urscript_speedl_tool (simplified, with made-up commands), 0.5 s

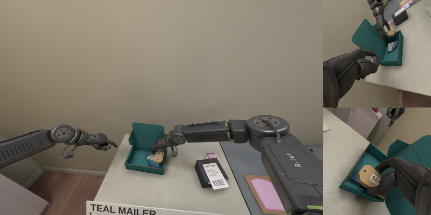R -12 551 358, 1 100 0, -95 1 30, 47, tips 13 9 105, 20 68 105, 5 68 105, -9 35 47, -18 35 43. L -285 481 333, 6 100 4, -84 7 -53, 0, tips 27 -66 79, 24 -92 102, 5 -33 54, -8 -32 49, -18 -31 46. Base. Camera 1452, 0 56 83, 100 0 0

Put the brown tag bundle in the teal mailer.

right: speedl(in_tool([0.003, 0.049, 0.120, -0.01, 0.00, -0.01]), a=5)
right: rq_move(155)
right: set_thumb([0.000, 0.000, 0.000])
right: set_index([0.000, 0.000, 0.000])
right: set_middle([0.000, 0.000, 0.000])
right: set_ring([0.000, 0.000, 0.000])
right: set_little([0.000, 0.000, 0.000])
left: speedl(in_tool([0.000, 0.001, 0.000, 0.00, 0.00, 0.00]), a=5)
left: rq_move(255)
left: set_thumb([0.000, 0.000, 0.000])
left: set_index([0.000, 0.000, 0.000])
left: set_middle([0.000, 0.000, 0.000])
left: set_ring([0.000, 0.000, 0.000])
left: set_little([0.000, 0.000, 0.000])
set_base([0.000, 0.000, 0.000])
